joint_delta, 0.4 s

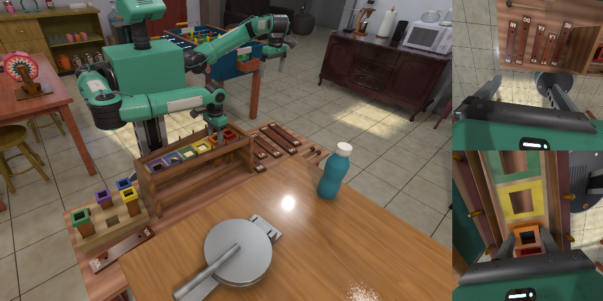R joints 96 4 -92 91 -84 88 -8, 511 112 193, -1 0 -100, -100 -9 1, 55. L joints 6 108 16 112 115 -103 26, 410 490 379, 0 0 -100, 0 -100 0, 110. Torso joints 552. Base. Camera 1243 -332 800, -65 44 -62, 55 83 2

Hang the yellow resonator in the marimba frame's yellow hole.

R539553535527537539486500 L499501501500501501500500 B500500500
